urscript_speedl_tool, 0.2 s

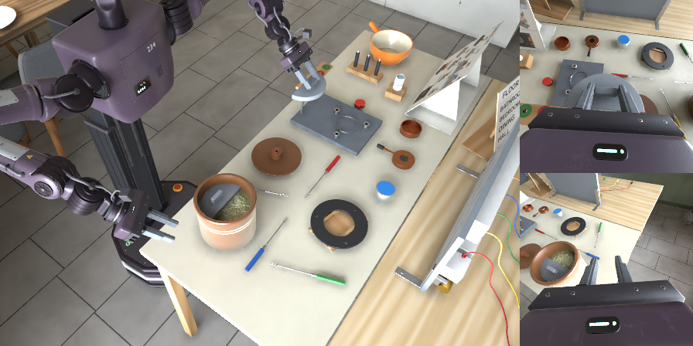R -215 879 521, 80 59 -7, -8 0 -100, 32. L 175 925 1128, 58 71 -41, -58 0 -82, 44. Base. Camera 1987, 0 78 62, 100 0 0

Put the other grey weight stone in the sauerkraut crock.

speedl(in_tool([0.000, 0.000, 0.000, 0.00, 0.00, 0.00]), a=5) # right
rq_move(182) # right
speedl(in_tool([0.015, 0.243, 0.020, 0.00, 0.00, 0.00]), a=5) # left
rq_move(181) # left
set_base([0.000, 0.000, 0.00])
